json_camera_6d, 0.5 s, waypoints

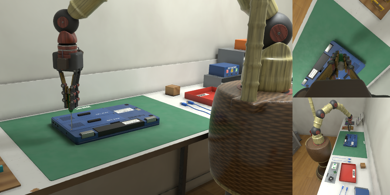R -268 19 1077, -2 96 27, -97 -8 22, 13. Base. Camera 448, 2 -96 -27
{"arm": {"position": [-0.268, 0.019, 1.077], "rotation": [-0.231, 0.257, -0.938, -0.973, -0.079, 0.218], "gripper": 0.013}, "base": [0.000, 0.000, 0.000]}

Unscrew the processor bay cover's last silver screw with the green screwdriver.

{"arm": {"position": [-0.268, 0.024, 1.076], "rotation": [0.755, 0.184, -0.630, -0.656, 0.193, -0.730], "gripper": 0.000}, "base": [0.000, 0.000, 0.000]}
